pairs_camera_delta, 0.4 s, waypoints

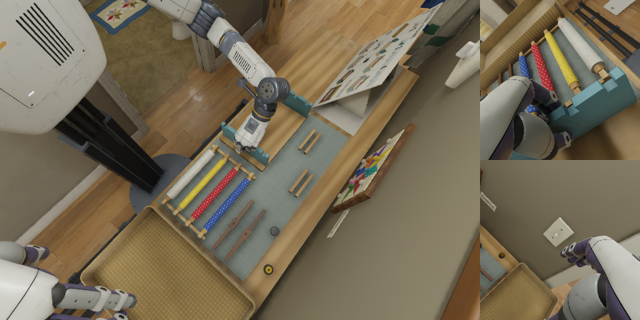R -174 129 256, 2 37 93, 90 41 -18, 96, tips 15 -12 123, 21 106 124, 4 106 125, -13 107 122, -28 104 102. L 18 -53 806, 2 37 93, 64 -71 27, 8, tips 15 -35 124, 24 -57 125, 6 -58 125, -10 -43 56, -22 -42 51. Base. Camera 802, -2 -37 -93

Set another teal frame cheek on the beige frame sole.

R: position x=+0 y=+0 z=+0 thumb thumb_x=+0 thumb_y=+0 thumb_z=+0 | L: position x=+0 y=+0 z=+1 rotation rx=+0.5 ry=-0.4 rz=+0.1 grip=+20 thumb thumb_x=+0 thumb_y=+12 thumb_z=+0 index index_x=+0 index_y=-14 index_z=+0 middle middle_x=+0 middle_y=-12 middle_z=+0 ring ring_x=+0 ring_y=+2 ring_z=+2 little little_x=+0 little_y=+1 little_z=+1 | base forward=+0 left=-1 turn_left=+0.0
